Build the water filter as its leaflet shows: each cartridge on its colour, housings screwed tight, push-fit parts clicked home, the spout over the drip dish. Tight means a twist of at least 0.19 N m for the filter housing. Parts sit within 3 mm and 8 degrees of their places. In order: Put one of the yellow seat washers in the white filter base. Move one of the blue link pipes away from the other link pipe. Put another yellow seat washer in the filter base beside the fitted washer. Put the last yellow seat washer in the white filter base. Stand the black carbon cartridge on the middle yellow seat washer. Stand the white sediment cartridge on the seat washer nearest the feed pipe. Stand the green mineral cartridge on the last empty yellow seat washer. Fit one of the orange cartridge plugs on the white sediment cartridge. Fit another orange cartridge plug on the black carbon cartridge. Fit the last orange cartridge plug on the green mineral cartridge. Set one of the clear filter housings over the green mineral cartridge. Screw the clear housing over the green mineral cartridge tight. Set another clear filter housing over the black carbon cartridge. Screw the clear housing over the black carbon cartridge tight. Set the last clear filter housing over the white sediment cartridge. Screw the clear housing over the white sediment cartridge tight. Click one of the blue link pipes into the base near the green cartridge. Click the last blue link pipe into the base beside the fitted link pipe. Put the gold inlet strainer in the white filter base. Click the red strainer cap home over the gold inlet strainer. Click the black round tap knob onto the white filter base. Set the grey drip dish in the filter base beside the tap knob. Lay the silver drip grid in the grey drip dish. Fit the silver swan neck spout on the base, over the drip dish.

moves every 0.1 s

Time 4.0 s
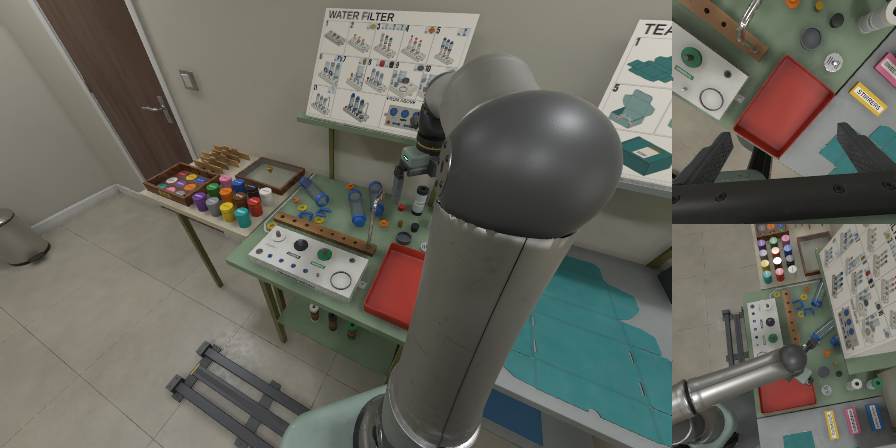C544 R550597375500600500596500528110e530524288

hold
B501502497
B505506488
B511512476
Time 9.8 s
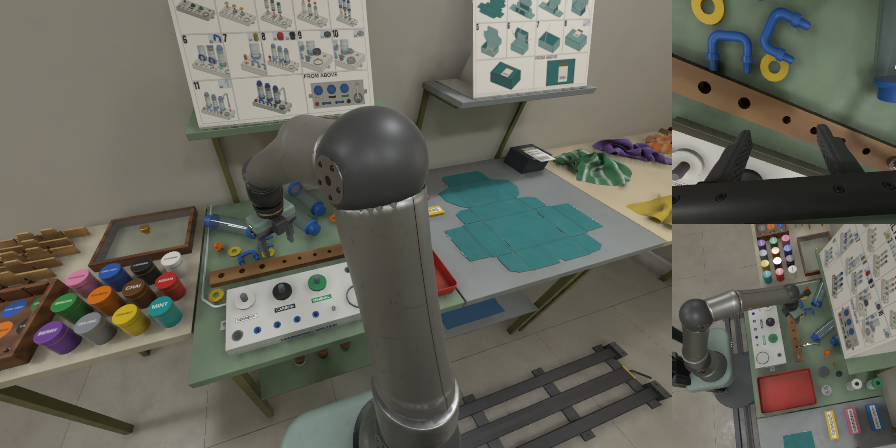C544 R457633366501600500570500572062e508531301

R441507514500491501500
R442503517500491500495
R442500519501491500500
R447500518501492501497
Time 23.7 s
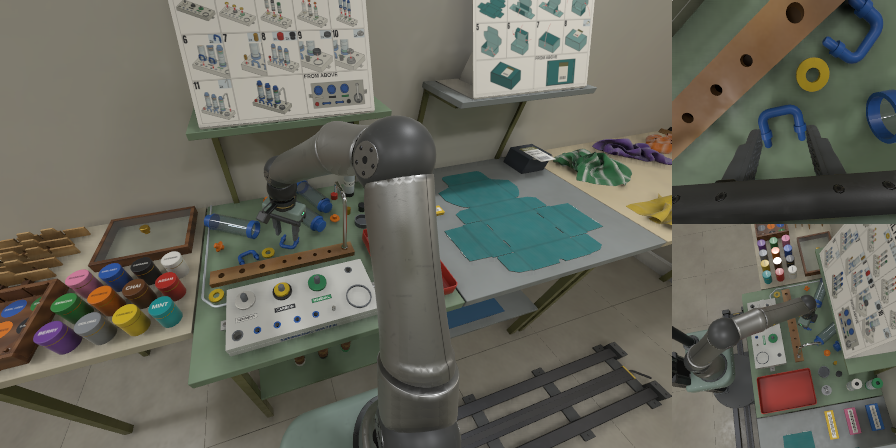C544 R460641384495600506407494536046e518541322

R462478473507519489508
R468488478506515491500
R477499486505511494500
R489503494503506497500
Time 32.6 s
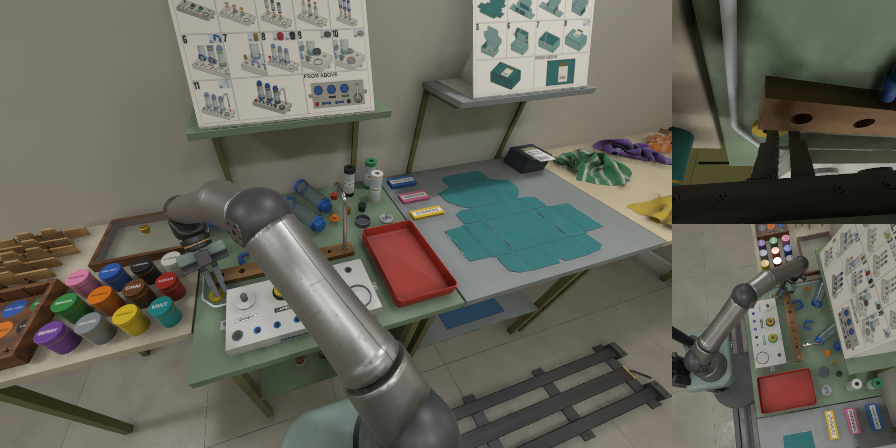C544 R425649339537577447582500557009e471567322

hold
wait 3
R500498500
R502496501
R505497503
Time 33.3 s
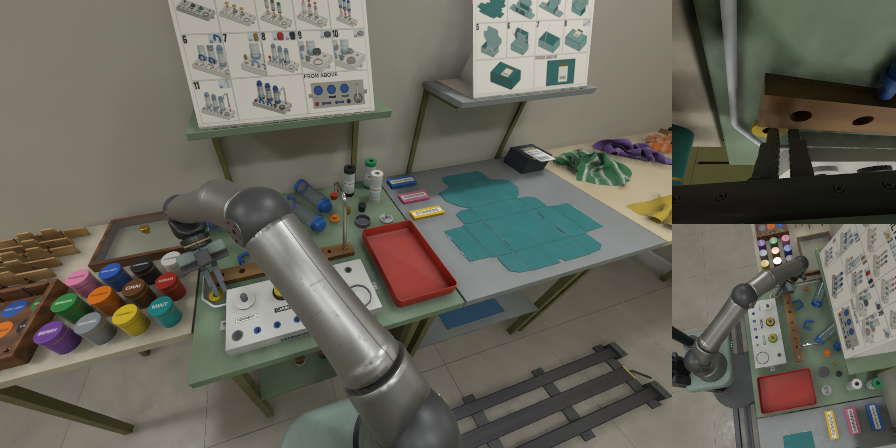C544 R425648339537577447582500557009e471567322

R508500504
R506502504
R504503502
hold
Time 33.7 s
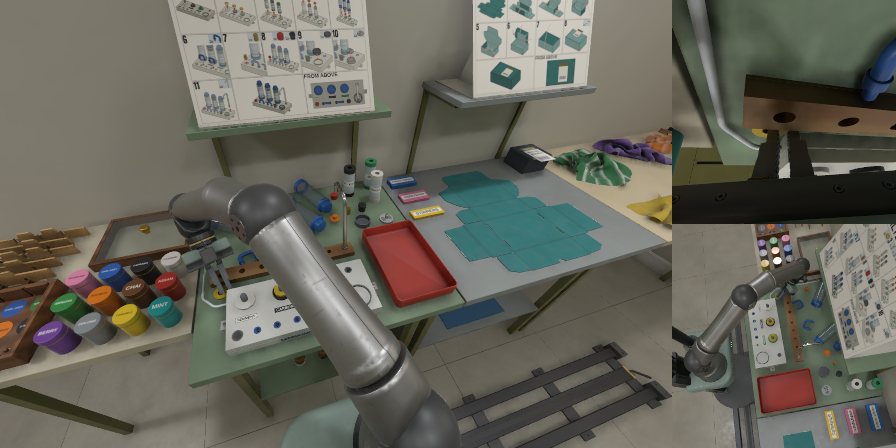C544 R428649341537577447582500557009e472566323

hold
hold
R500500500500500500510
hold
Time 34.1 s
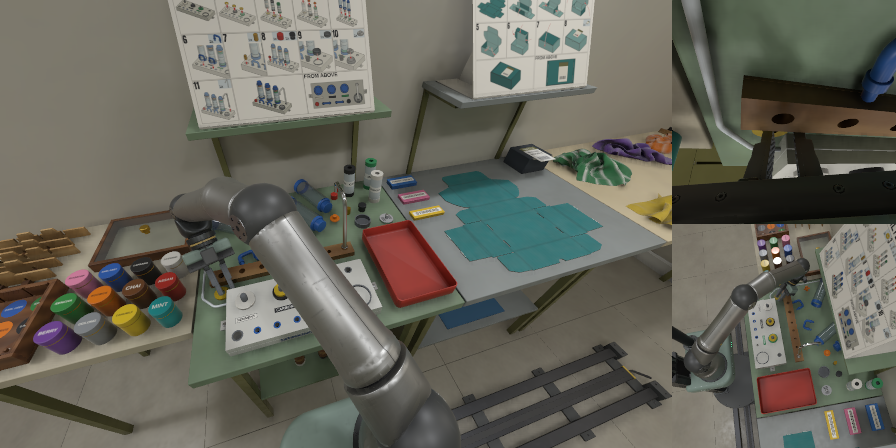C544 R428649341537577447582500557019e472566323

hold
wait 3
R498493502501500501500
R497487504504501502507
R497485502511504504500
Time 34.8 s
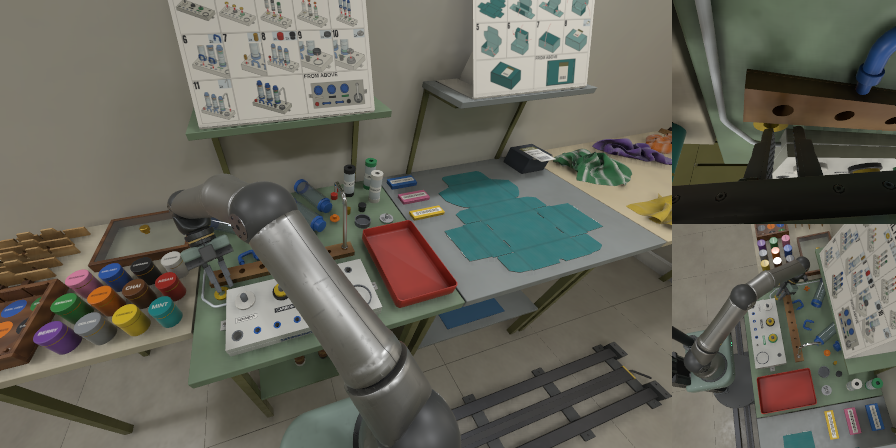C544 R427646342535579449583500556019e473564322

R497486499517507506515
R497485498522510509500
R496485498524511511508
R496483498524512512500
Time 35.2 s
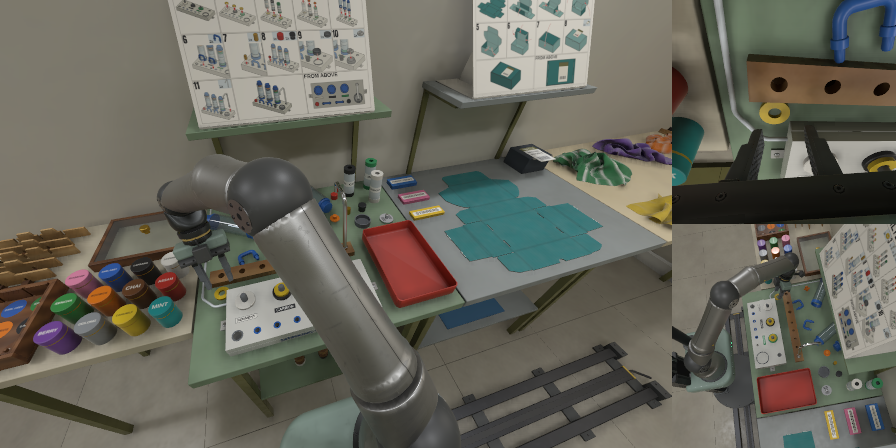C544 R426640341518594472590495543042e482547309

R496485498523512512504
R497494499518509510500
R497503499512506508500
R498505501506503504500
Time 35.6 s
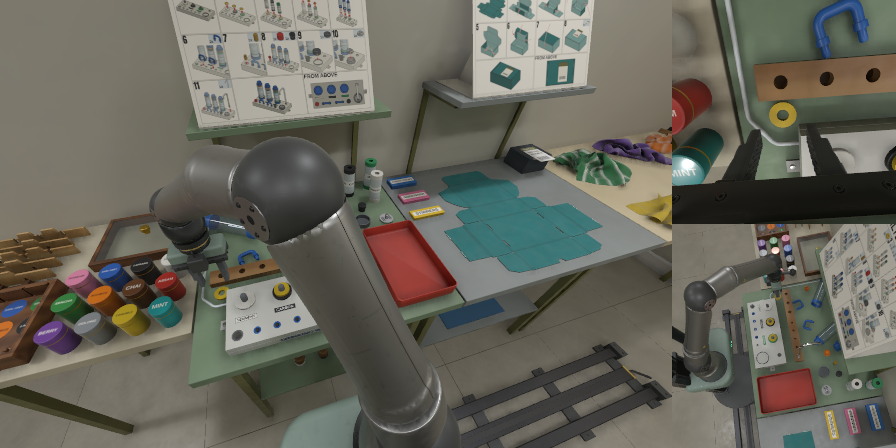C544 R424637341501600498596500529046e490536296

R500501500502501501500
hold
R500500499
R500503500
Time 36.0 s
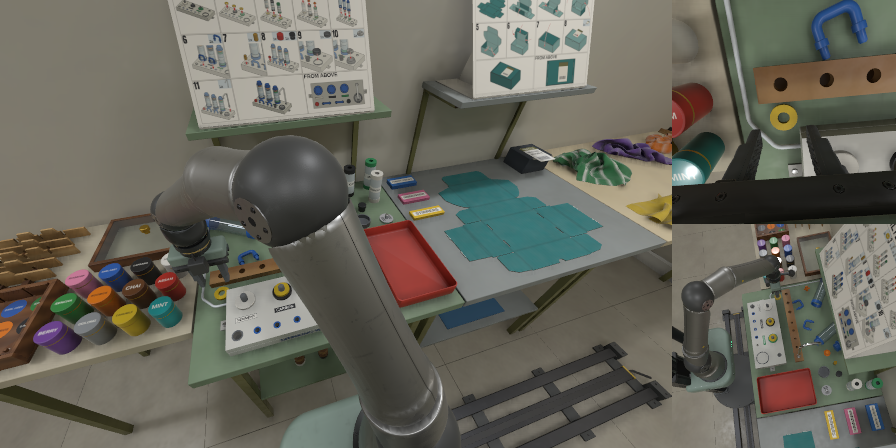C544 R424637341500600500596500528046e490535296

R500513500
R500524500
R500527500
R500524500
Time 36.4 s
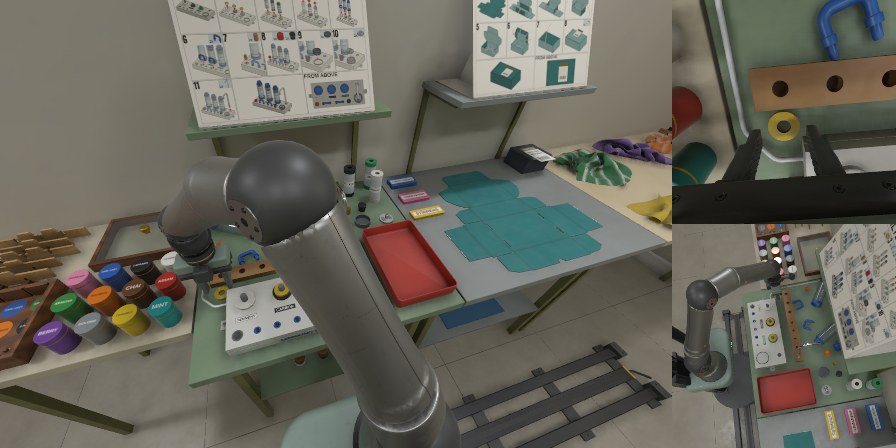C544 R424646340500600500596500528046e487538298

R500517499
R500511500
R500505500
R500502500
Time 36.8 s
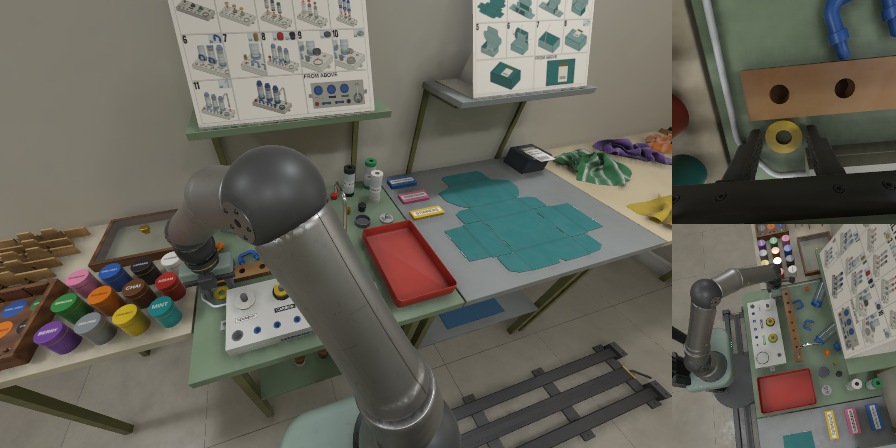C544 R424651340500600500596500528046e485539299

hold
R500500500500500500489
hold
hold
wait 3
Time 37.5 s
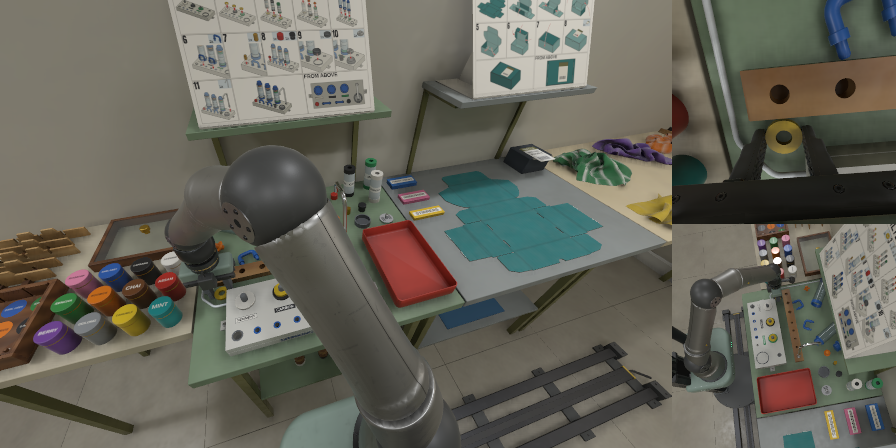C544 R424651340500600500596500528037e485539300

R500492500
R501483500
R503471498500498500500
R508462496500496500500
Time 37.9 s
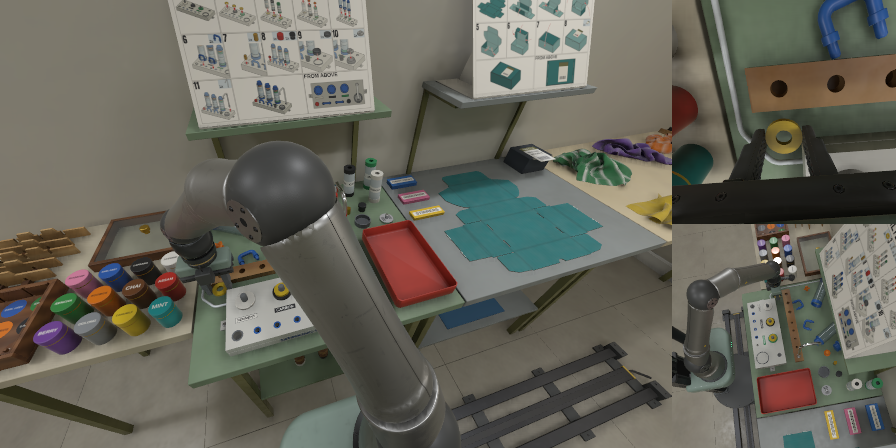C544 R425644340500600500596500529037e488537297

R521463489500490500500
R533469483500483500500
R539475481500480500500
R537482481499481500500
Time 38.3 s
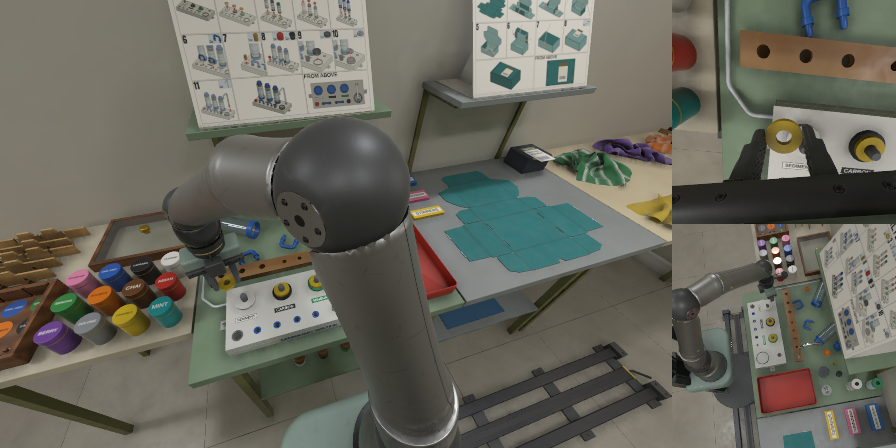C544 R438630334499600500587501550037e503528288

R524502487499488500500
R511519494500495499500
R502517499500498499500
hold
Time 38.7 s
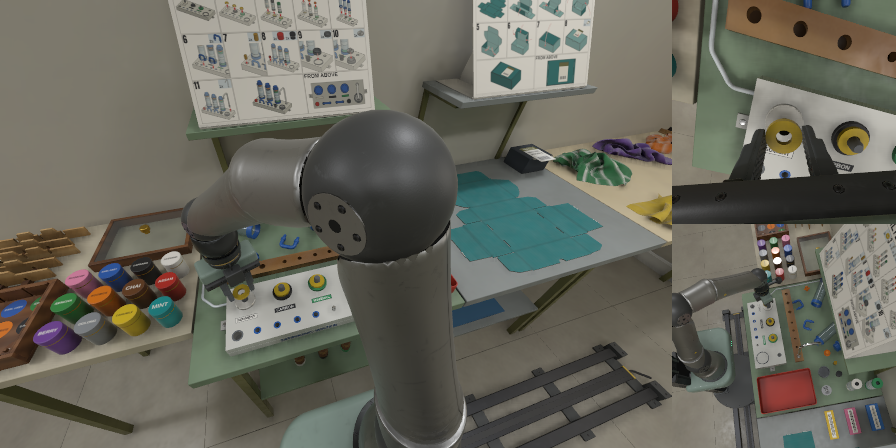C544 R444633330500600500580500560037e507526285

hold
R500500500
R500501500
R501505500
R501510500
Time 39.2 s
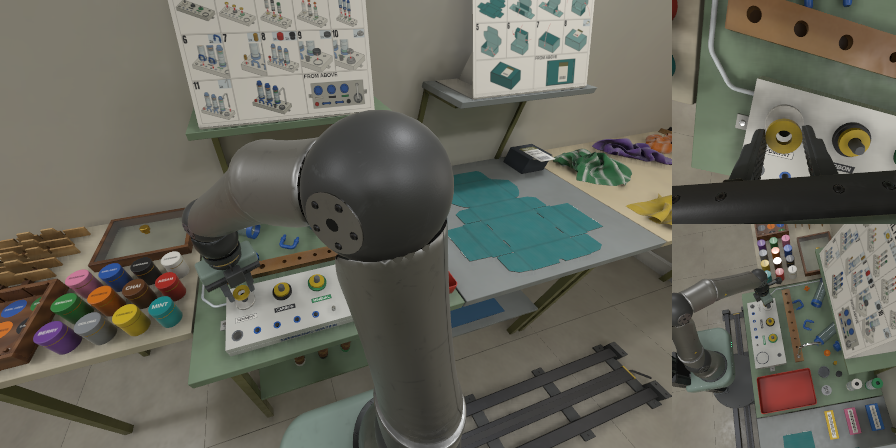C544 R445634330500600500580501560037e506527286

R500512500
R499511500
R500510500
R500509500
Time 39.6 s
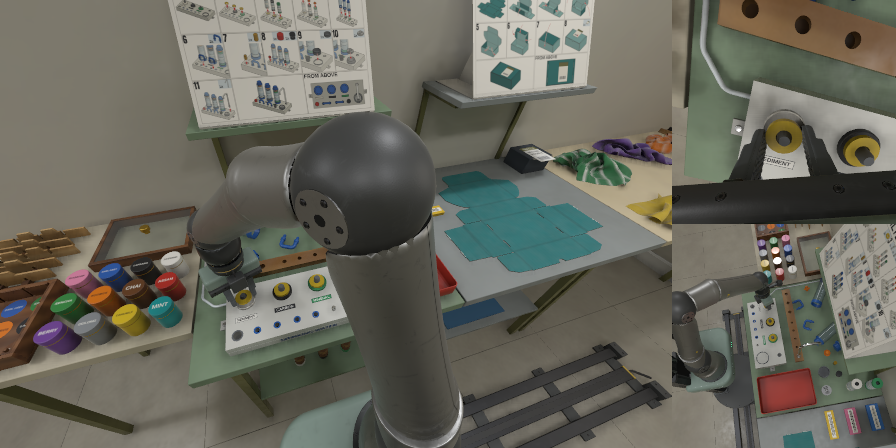C544 R444639330500600500580501560037e504528288

R500505500
hold
hold
R500500500500500500509
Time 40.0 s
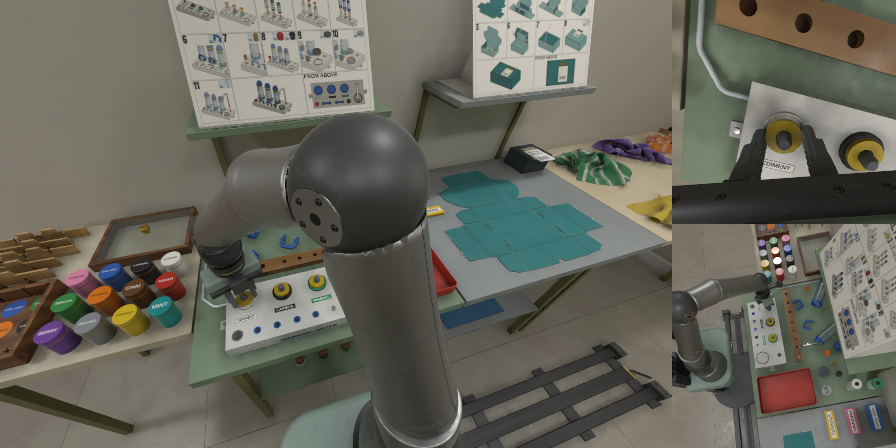C544 R444641330500600500580501560037e504528288

hold
hold
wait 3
R500492502
R502483506
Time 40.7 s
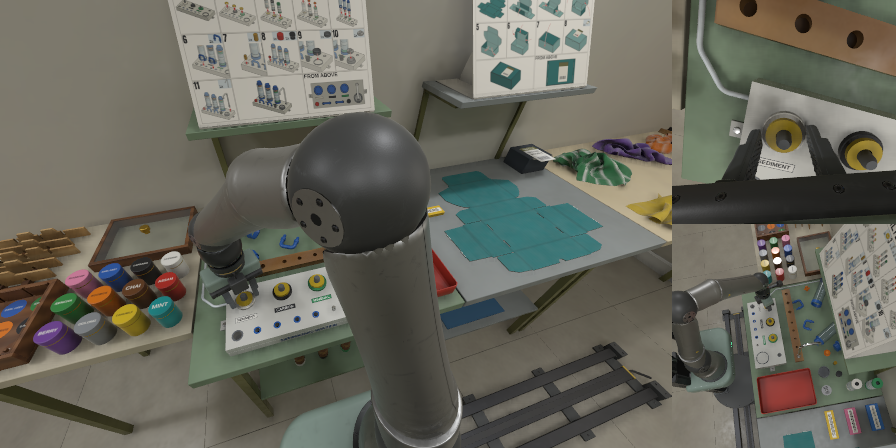C544 R444639330500600500580501560046e504528288

R506478519503500502500
R510478535506500504503
R515484548508501506500
R518490557509501507500
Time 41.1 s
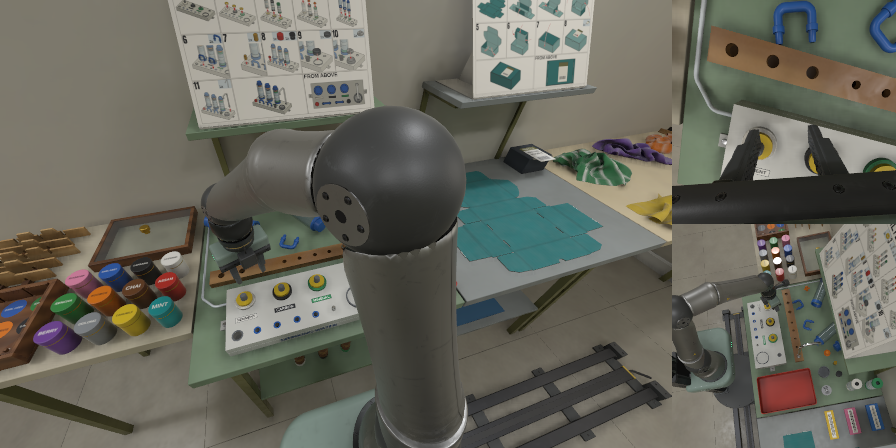C544 R449630345494600507580501559049e509526287

R520491560510500507500
R522490559510500507500
R524486557510500507500
R527483555510500507503
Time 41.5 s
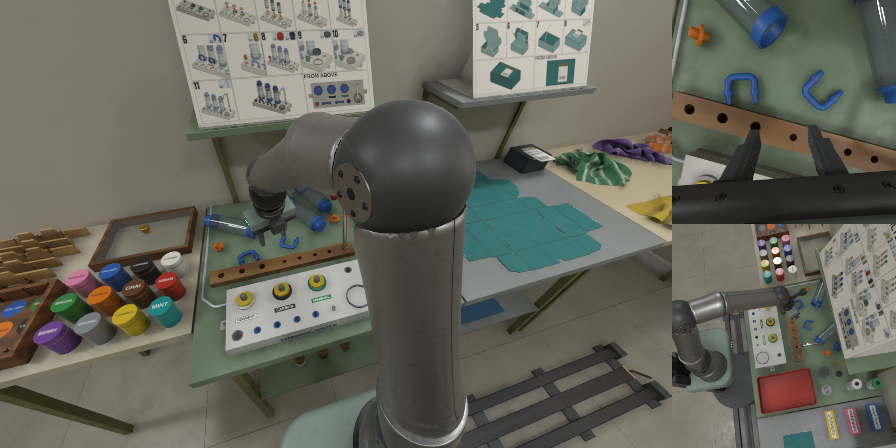C544 R458626371483596522580501560049e513527292

R530479552510500507500
R531477549510500507500
R531475548511500507500
R533475549511500508500
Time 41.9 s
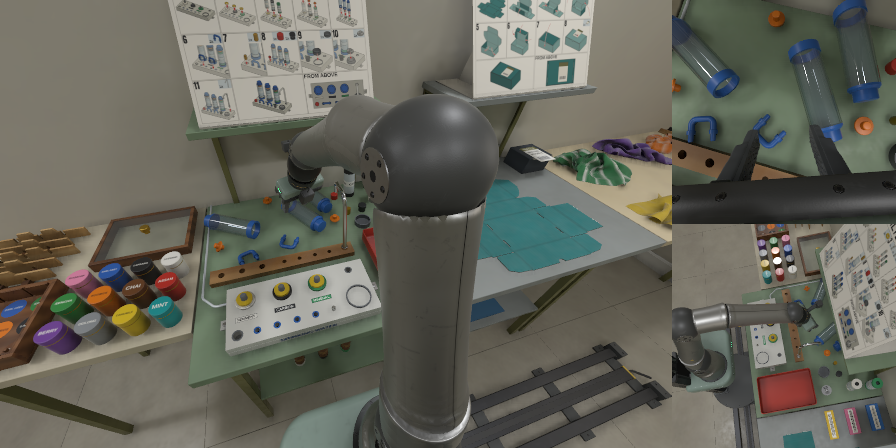C544 R472615393473589536580500560052e518527295

R535478547510500508500
R537482547510500507503
R539489546511500507500
R542496545511500508500
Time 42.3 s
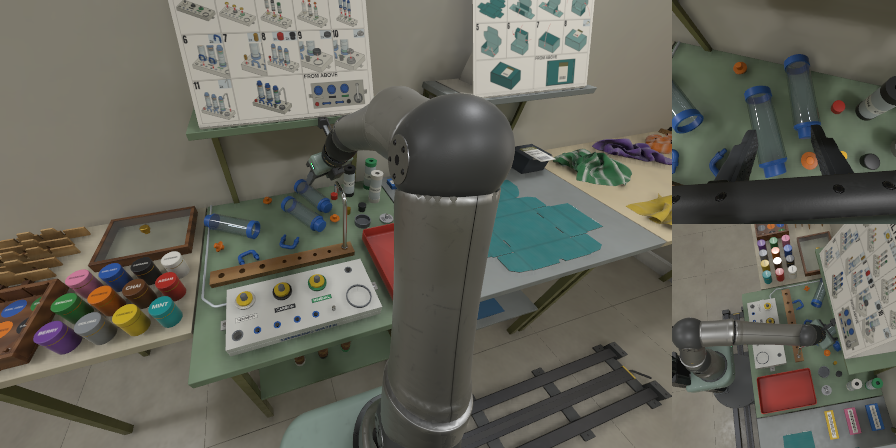C544 R488608415463579549580500560055e526529303

R545504541510500508500
R546511538510501507503
R546515537511500507500e534518527
R544516536510500507500e537522527
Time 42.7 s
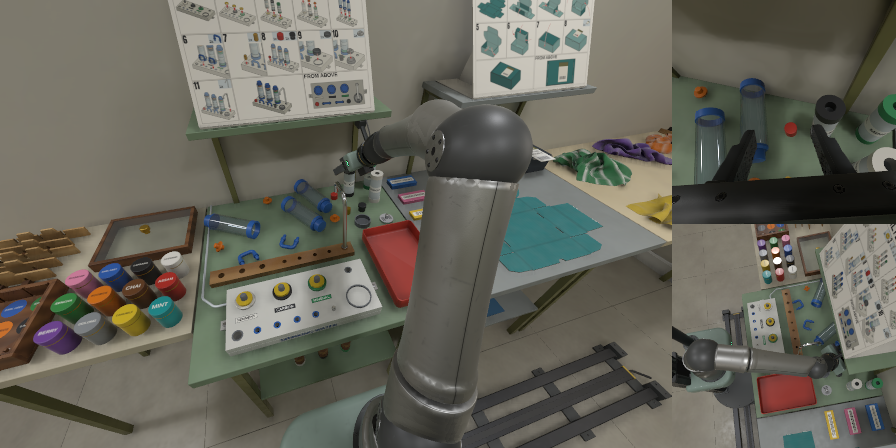C544 R508611432455566560580500560058e539536314

R531517531508500505500e532523525
R517515525506500503500
R506509515503500502500
hold
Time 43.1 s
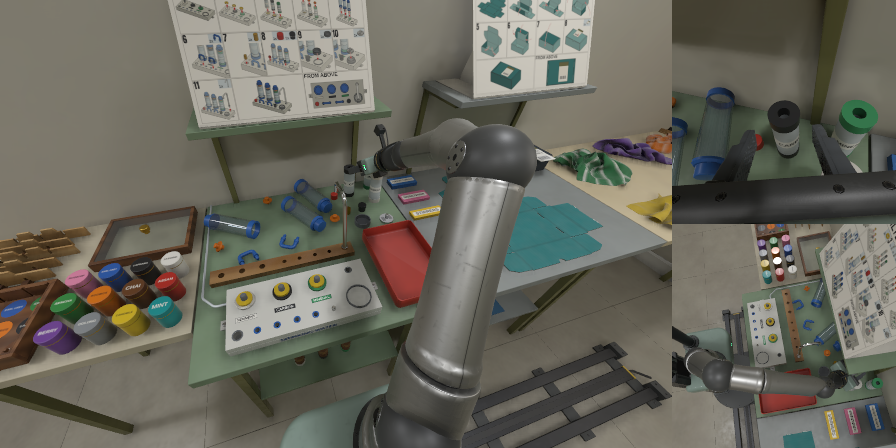C544 R518618443451558566580500560058e549544323

hold
hold
R494507508
R487514515
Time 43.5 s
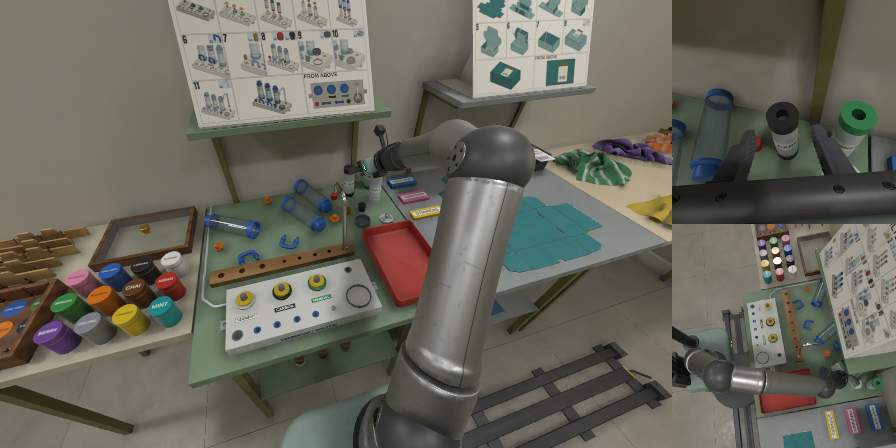C544 R517618445451557566580500560058e549545325

R485516518
R488513515
R492509511
R495506506
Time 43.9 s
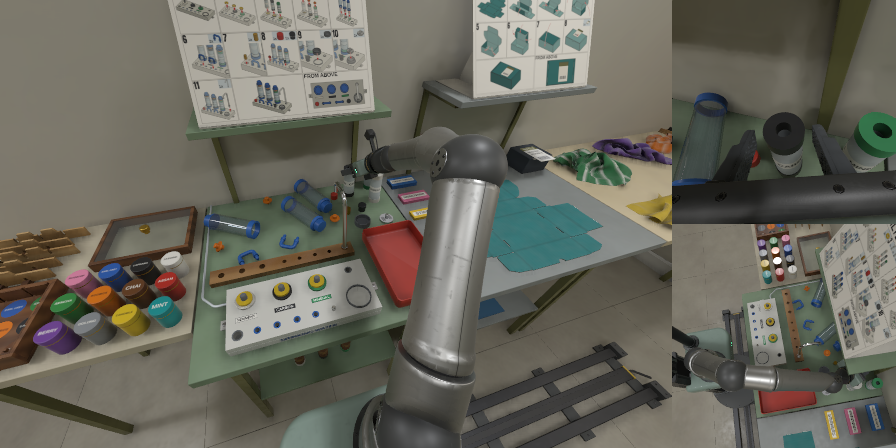C544 R511625451451558566580500560058e547551331

R498502503
hold
R499500500
R500501500500500500478
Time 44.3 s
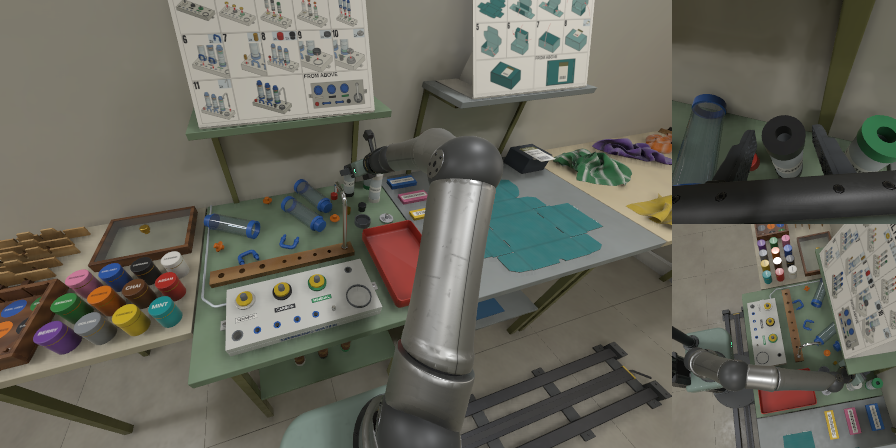C544 R511625452451558566580500560058e547552333

R500500500
hold
hold
hold
hold
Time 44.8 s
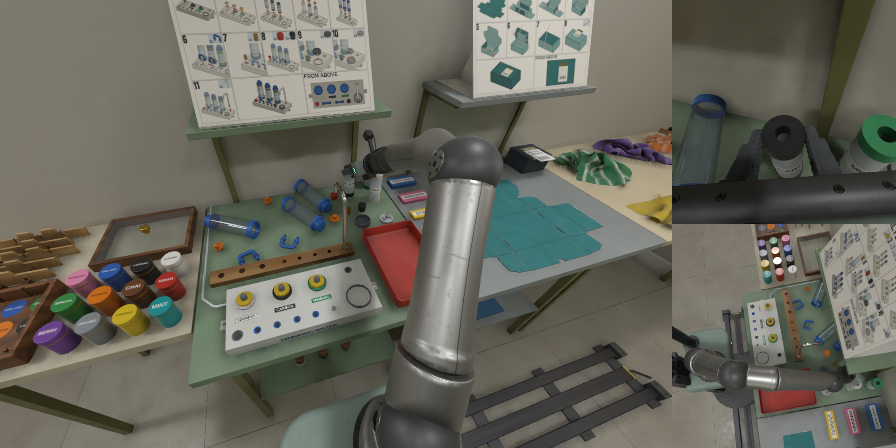C544 R511625452451558566580500560042e547552332

R499490499
R496480496500499500500
R487472485500497499500
R477470474499495498500
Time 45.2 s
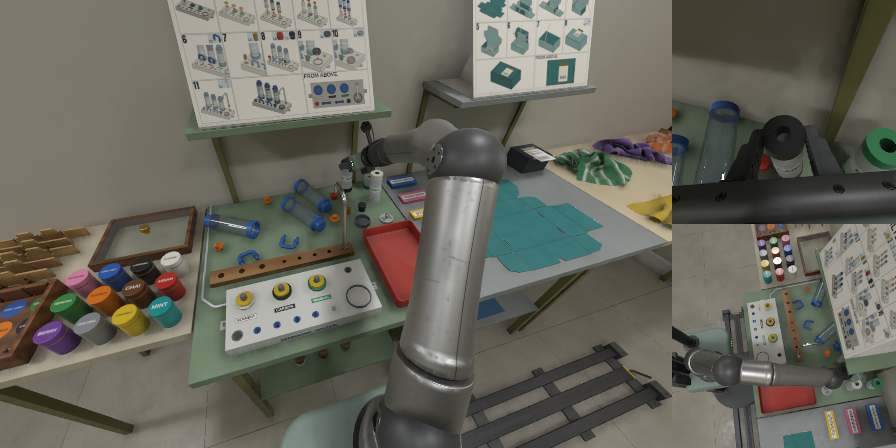C544 R507616447450558564579500562042e544547328

R468470465498493498500
R464475460498492498500
R463478455498490498500
R464479452498488497500
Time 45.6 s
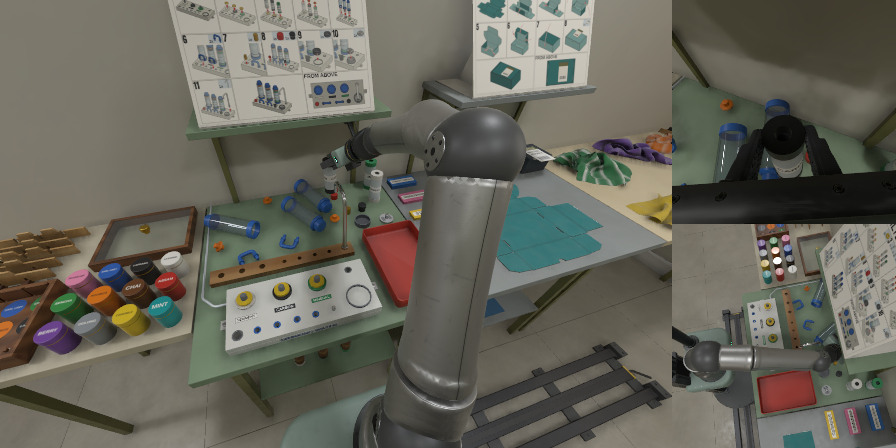C544 R491605429444562555569499572042e538536315

R466483450498486498500
R468486447498484499500
R472489445498482498500
R474492442498480498500
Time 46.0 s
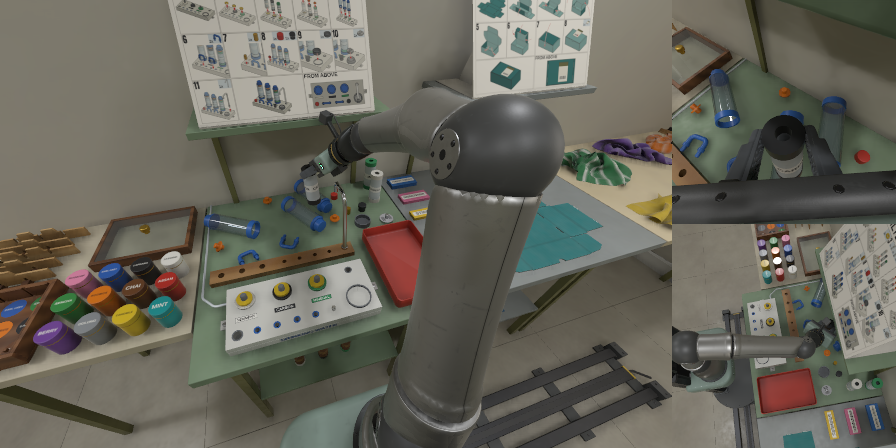C544 R478599405434565538549499587042e534529301

R475494440498478498500
R477495440498478499500
R481498438498476500500
R484501436499474501500
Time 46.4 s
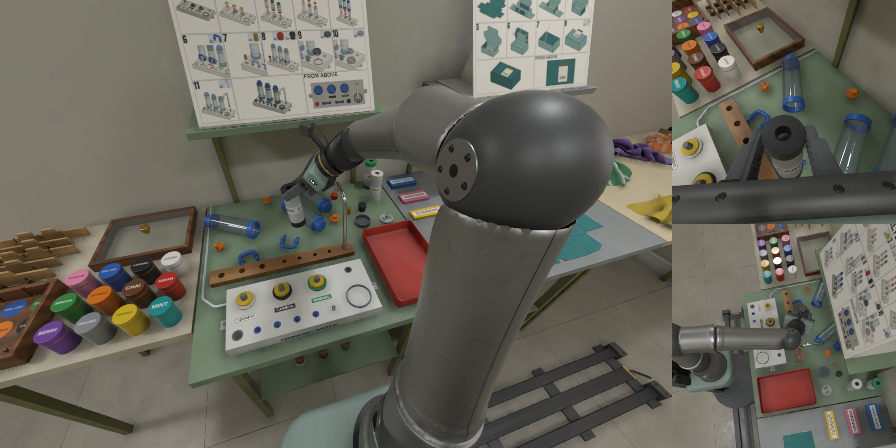C544 R468598377426566512517500599042e531525290

R488505437499473503500
R491508436499472505500
R495510436499471506500
R497511438499472506500
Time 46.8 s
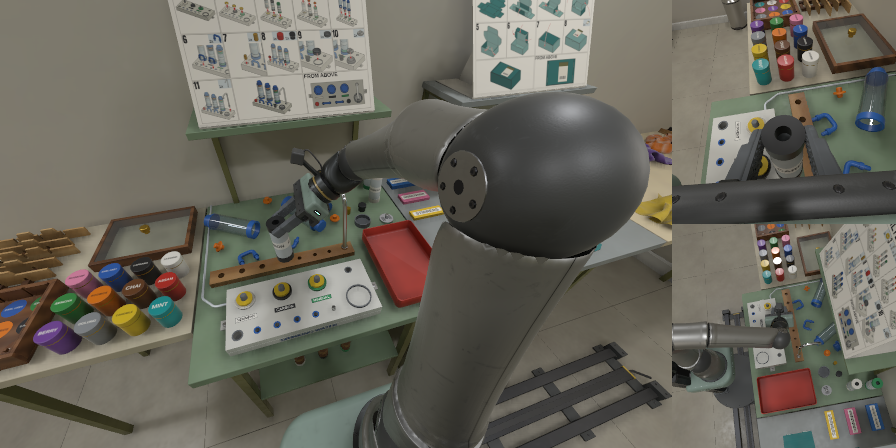C544 R465602349424561480475501597042e530524284

R498514450499477505500
R499515465499483504500
R500510482499491502500
hold
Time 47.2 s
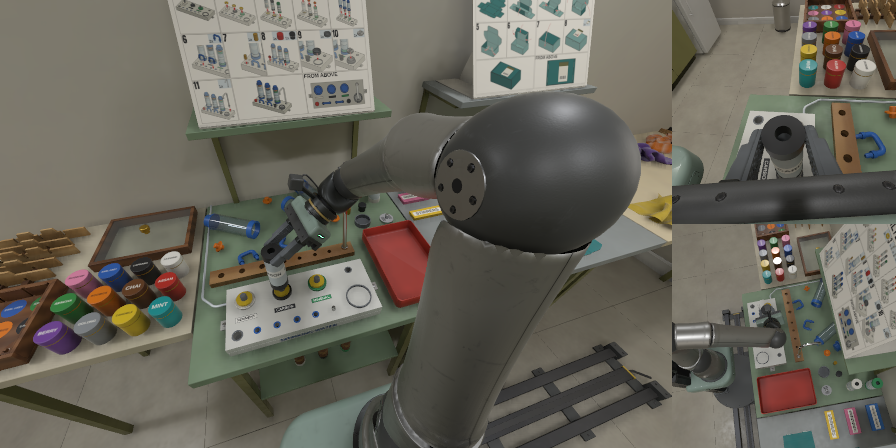C544 R465606336427558464456500590042e530524284

R501500500500499500500
hold
R500500501
R500504500
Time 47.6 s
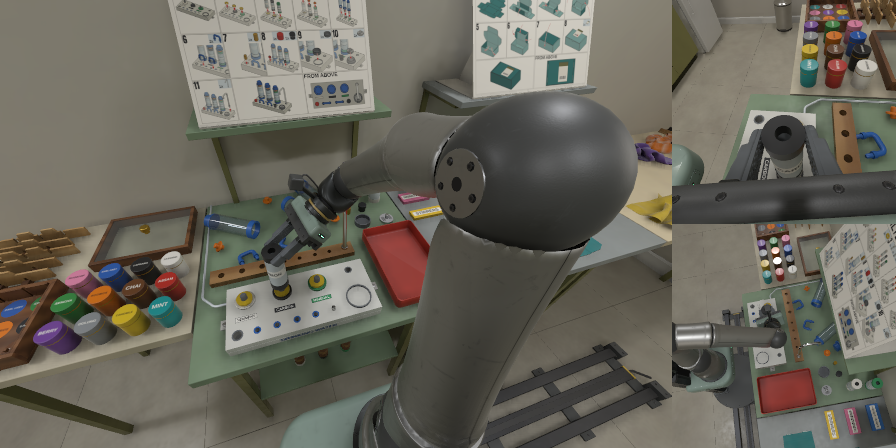C544 R465607336427558463455500589042e530524285

R500509500
R501511501
R501510501
R500509500
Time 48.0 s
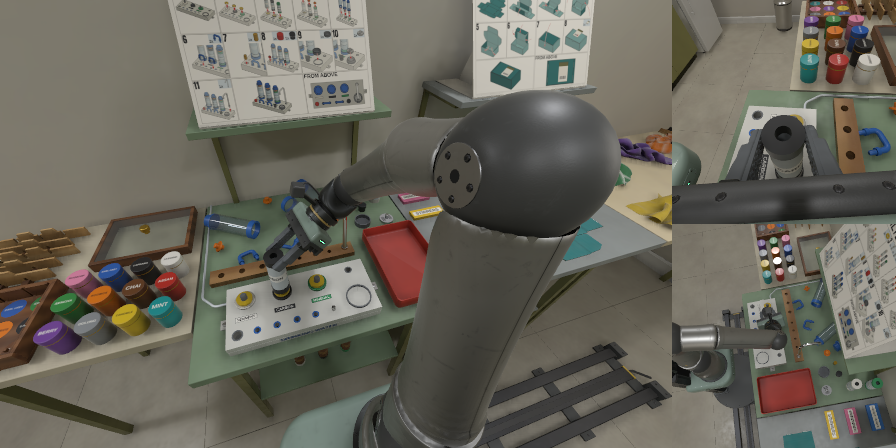C544 R465611336427557463455500589042e530524288

R500508500
R500505500
hold
hold
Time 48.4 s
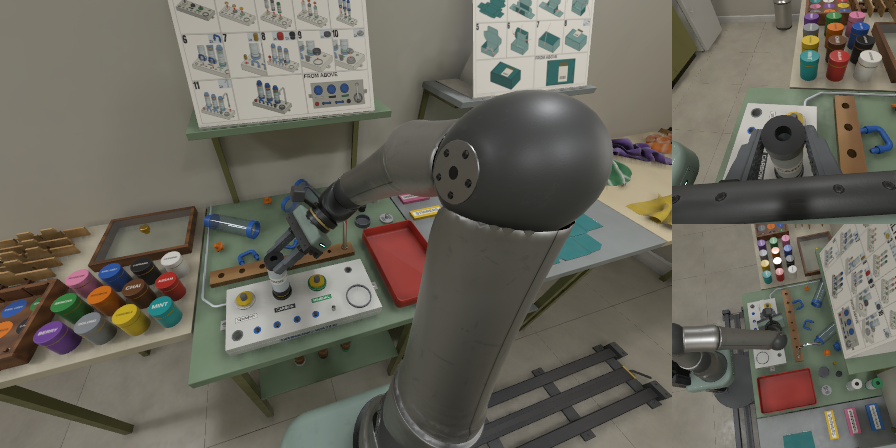C544 R465613336427558463455500589042e531525289

R500500500500500500510
R500500500500500500509
hold
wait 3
R504493502
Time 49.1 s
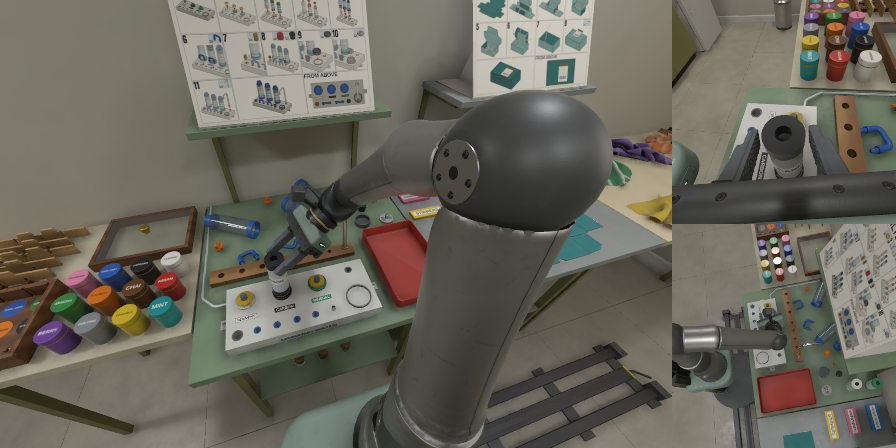C544 R465613336427558463455500589051e531525289

R510486505500502499500
R520482513499505497500
R531479520499509495500
R541480527499514493500
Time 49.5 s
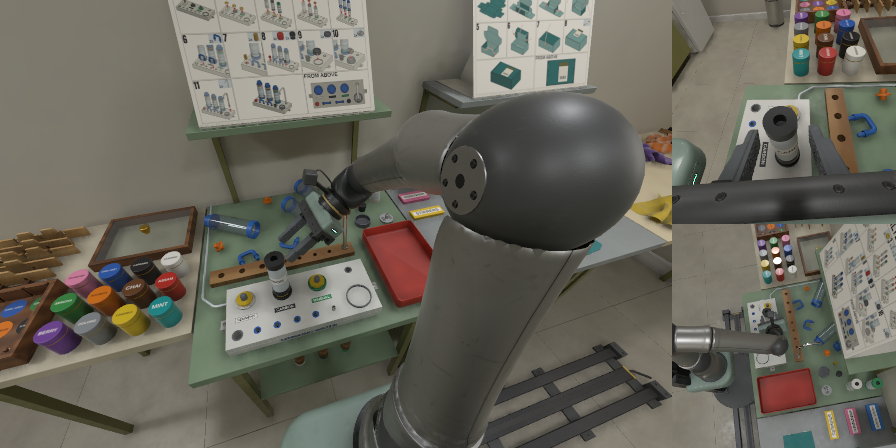C544 R474605342427560469463503593051e531524284

R546483531499517492503
R548486536499518491500
R547489538499518491500
R546492541500519492500
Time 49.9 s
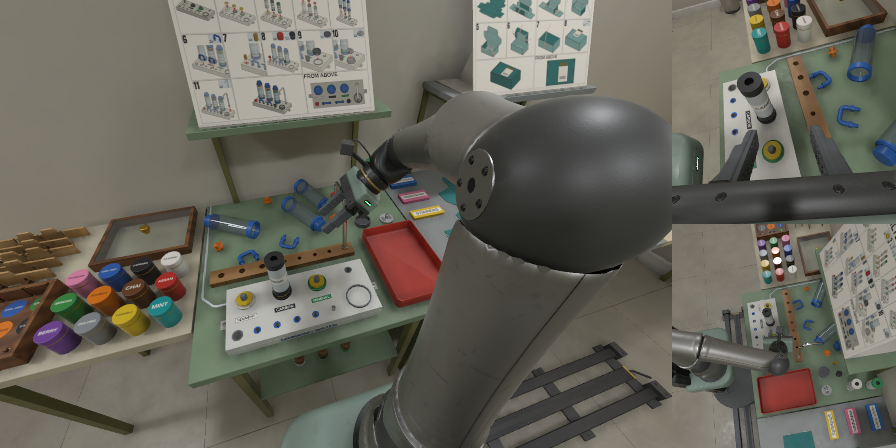C544 R495599358429570487490507599054e532523281

R544495545500520494500
R542498547500520495500
R540501549500521495500
R538504551501521495500
